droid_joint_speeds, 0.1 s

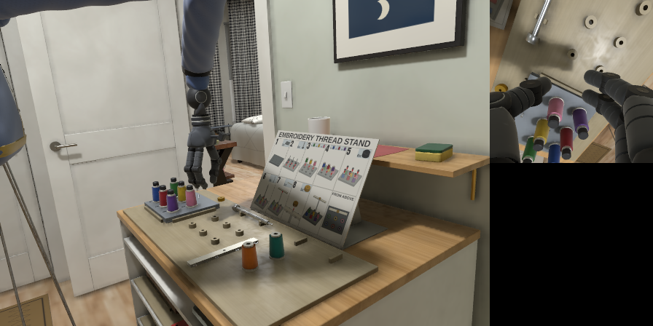R joints 96 26 -114 110 -70 0 -41, 662 -73 144, -4 -3 -100, -83 -56 5, 44, tips 0 -39 177, 15 27 178, -15 27 178. Torso joints 820. Camera 344 -1099 422, 40 89 -21, 90 -42 -8

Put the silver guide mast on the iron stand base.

[-0.04, 0.13, 0.01, -0.07, 0.07, -0.08, 0.07, 0.80, 0.000, 0.046, 0.000, 0.000, 0.000, 0.000, 0.000, 0.000, 0.000, 0.000]
